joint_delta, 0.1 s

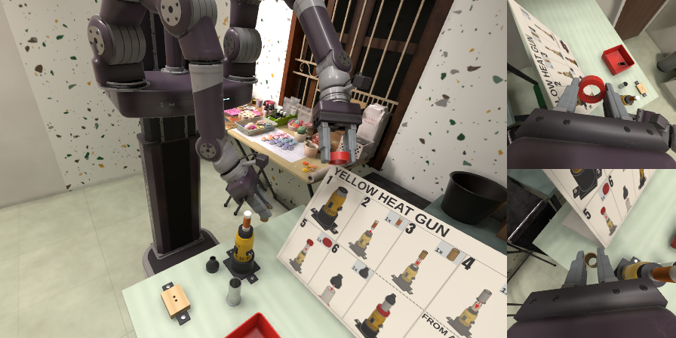R joints -22 32 64 77 156 37 3, 456 27 930, 50 46 -73, 68 -73 1, 22. L joints 1 -1 73 64 81 25 74, 564 108 1123, 59 -40 -70, -56 -83 0, 45. Torso joints 854. Base. Camera 817 -342 1363, -65 55 -52, 60 80 10

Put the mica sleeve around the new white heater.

R515394489581491466523496 L500500500500501499500490 B500500500
